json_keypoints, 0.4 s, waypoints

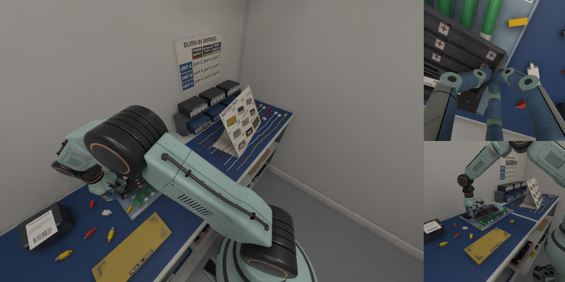R 531 211 71, 1 -8 -100, 16 98 -8, 0, tips 0 -12 145, 5 3 146, -5 3 146. Base. Camera 26 149 680, 47 -53 -70, -75 -66 0
{"arm": {"points": [530.3, 221.1, 190.6, 529.7, 201.5, 71.8, 532.8, 221.2, 70.3], "thumb": [0.0, -11.8, 145.4], "index": [5.0, 2.9, 145.6], "middle": [-4.9, 3.0, 145.6]}, "base": [0.0, 0.0, 0.000]}

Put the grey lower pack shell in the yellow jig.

{"arm": {"points": [489.1, 219.9, 200.4, 473.2, 196.7, 81.4, 505.1, 230.8, 79.7], "thumb": [0.0, 10.9, 130.5], "index": [-22.9, -13.2, 120.8], "middle": [22.9, -13.1, 120.8]}, "base": [0.0, 0.1, 0.000]}
